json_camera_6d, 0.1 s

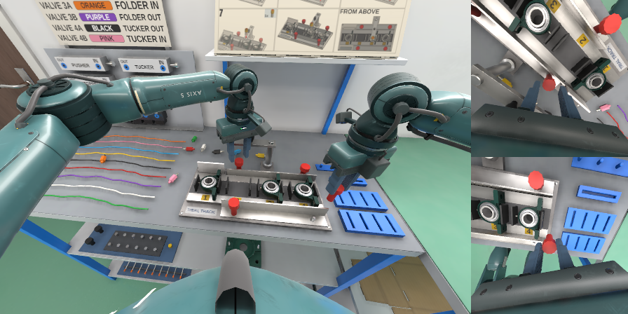R 239 69 387, 0 75 66, 96 -18 21, 26. L 10 -5 495, 0 75 66, -91 27 -31, 37. Base. Head 0 41. Camera 412, 0 -75 -66
{"right": {"position": [0.239, 0.069, 0.387], "rotation": [-0.273, -0.635, 0.723, 0.962, -0.178, 0.206], "gripper": 0.026}, "left": {"position": [0.010, -0.005, 0.495], "rotation": [0.412, 0.601, -0.685, -0.911, 0.273, -0.309], "gripper": 0.037}, "base": [0.000, 0.000, 0.000], "head": [0.000, 0.720]}

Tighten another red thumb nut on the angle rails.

{"right": {"position": [0.228, 0.073, 0.379], "rotation": [-0.432, -0.595, 0.677, 0.902, -0.284, 0.326], "gripper": 0.000}, "left": {"position": [0.010, -0.005, 0.495], "rotation": [0.412, 0.601, -0.685, -0.911, 0.273, -0.308], "gripper": 0.037}, "base": [0.000, 0.000, 0.000], "head": [-0.001, 0.720]}
